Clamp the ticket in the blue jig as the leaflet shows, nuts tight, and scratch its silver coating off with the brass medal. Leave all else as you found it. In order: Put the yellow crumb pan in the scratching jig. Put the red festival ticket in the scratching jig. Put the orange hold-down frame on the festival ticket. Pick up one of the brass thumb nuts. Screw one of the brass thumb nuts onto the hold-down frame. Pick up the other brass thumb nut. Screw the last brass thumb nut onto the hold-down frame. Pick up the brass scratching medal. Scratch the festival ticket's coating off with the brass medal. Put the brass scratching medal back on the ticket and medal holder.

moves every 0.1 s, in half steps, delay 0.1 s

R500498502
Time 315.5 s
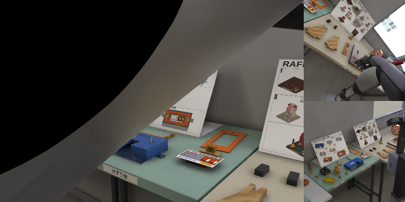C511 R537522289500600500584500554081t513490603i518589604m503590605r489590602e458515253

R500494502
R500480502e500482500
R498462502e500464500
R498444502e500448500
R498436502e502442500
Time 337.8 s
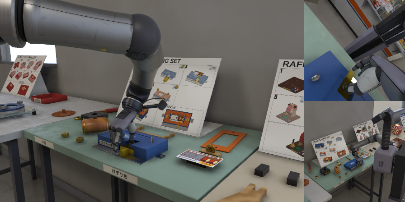C511 R479570436500600500436500423025t512513604i512566605m505536560r492534554e493492391

R498494500
R498478500r500500501
R498460500
R498444500
R498438500e508480483
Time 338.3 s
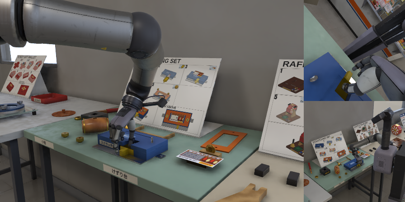C511 R479568436500600500436500423025t512513604i512566605m505536562r492534555e494491390

R498444500e506488481
R498456500e503490488
R500472498e503492492
hold
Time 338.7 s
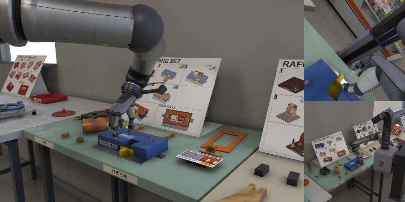C511 R479557436500600500436500423025t512513604i512566605m505536562r492534556e495488387

R498496500
hold
hold
hold
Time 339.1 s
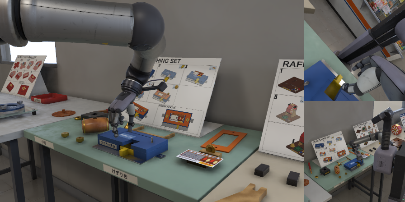C511 R479556436500600500436500423025t512513604i512566605m505536562r492534556e495487387

hold
hold
hold
R496498502
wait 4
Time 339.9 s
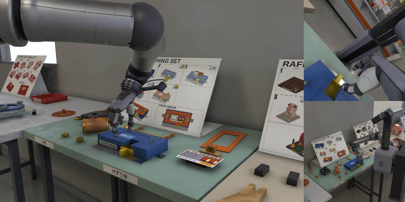C511 R479556436500600500436500423025t512513604i512566605m505536562r492534556e495487387

Rt500499500i500501500m500500501
Rt500494501i501507501m499501510r500499504
Rt500486501i503513501m498509527r499501521
Rt500480499i504519499m498534539r498522542
Rt500482498i505516498m499550532r498546542
Ri503510498m500544516r499554524
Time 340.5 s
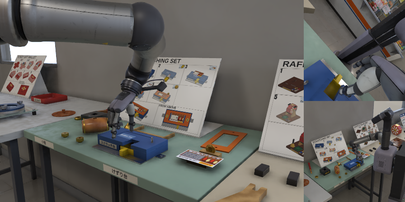C511 R478556436500600500436500423049t512501605i515579606m504545589r491534578e495487387

Rm500522502r500532507
Rm500509500r500515498
Rm500504500r500507499
R504498496500506500500t500505501i500495501m500495500r500499499
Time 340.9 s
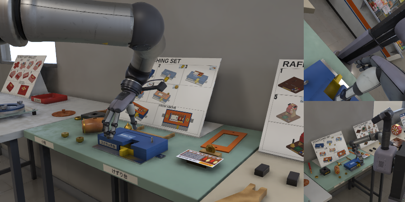C511 R478556436500600500436500423081t512489603i518589604m503587605r490584603e495487387

R517498494500518500500m500496499
R529498491500536500500t500507501i500494501m500496500
R541496488500552500500t500505501i500498500r500498500
R548494485500566500500t501511502i500495501m500497501
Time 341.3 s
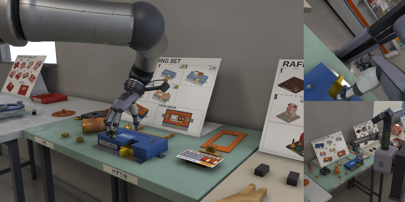C511 R481556435500600500429500429077t512495604i518583605m503584605r490583602e496487385

R552494483500576500500t500504501i500499500m500499500
R552494483500580500500t500509501i500496501m500497500
R550494483500584502500t500513500i500493501m500496500
R548494485500584502500t500494499i500502500m500501500
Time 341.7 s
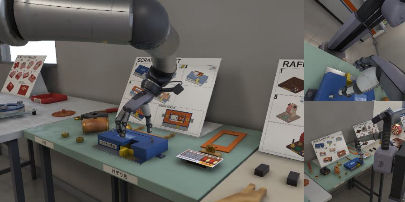C511 R490555433500600500407500464066t513502606i517580606m503582606r490583602e497486377

R546496485500584502500t500490499i500504499m500501500
R546496487500584500500
R544496487502584500500
R542494486502584500500t500499499
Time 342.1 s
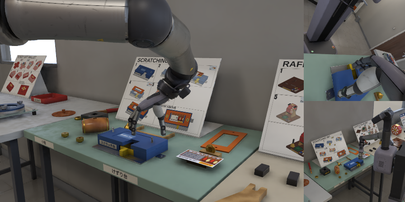C511 R498555430499600500401499513071t512498605i517581606m503582606r490583602e497485366

R542494486502584500500
R542494486502584502500
R542496486502584502500
R542496486502584500500
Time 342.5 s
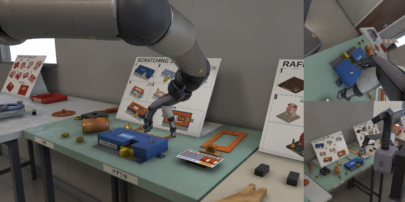C511 R505554428499600501416499554072t512497604i517582605m503582606r490583602e496485355

R542496486502584500500e482492442
R542494486502584500500e482490446
R542494486502584500500e483486452
R544496487502584500500e482488458
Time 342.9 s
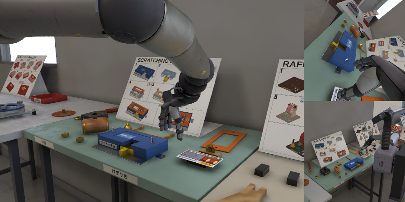C511 R513554426499600503458497591072t512497604i517582605m503582606r490583602e493483344

R546496487502584500500
R546494487502582500500
R546494487502580500500
R541496488502574500500
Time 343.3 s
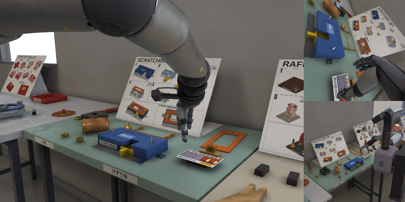C511 R521553423501600503506497600072t512497604i517582605m503582606r490583602e490481338

R539502490502566500500
R531510491502558498500
R521520496502548498500
R510524499502540500500
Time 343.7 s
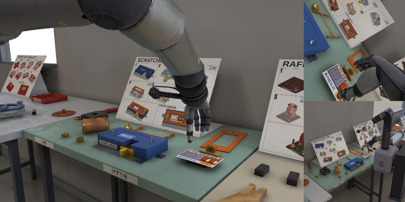C511 R528554421502600503545496589072t512497604i517582605m503582606r490583602e490480337

R504524500500532500500
R500518500500522500500
R498510500500512498500
hold
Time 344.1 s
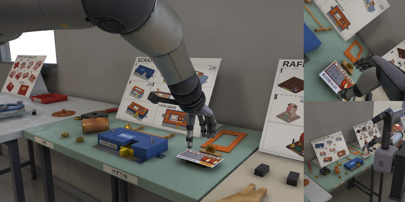C511 R530557421503600503561496579072t512497604i517582605m503582606r490583602e490481339

hold
hold
hold
R500518502
